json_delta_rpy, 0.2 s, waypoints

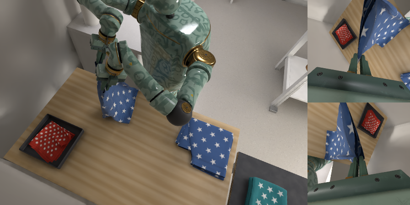R 411 -58 409, 40 -9 -91, 85 -33 40, 5. L 465 86 406, 36 -18 -92, -86 32 -40, 9. Base. Camera 606 563 1090, -34 -38 -86, -80 60 5

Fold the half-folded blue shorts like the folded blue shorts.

{"right": {"position": {"x": 5.0, "y": -4.1, "z": 33.2}, "rotation": {"roll": -1.1, "pitch": -3.5, "yaw": 5.5}, "grip": 0.00}, "left": {"position": {"x": -8.2, "y": -0.4, "z": 32.2}, "rotation": {"roll": -1.1, "pitch": -3.5, "yaw": 5.0}, "grip": 0.05}}
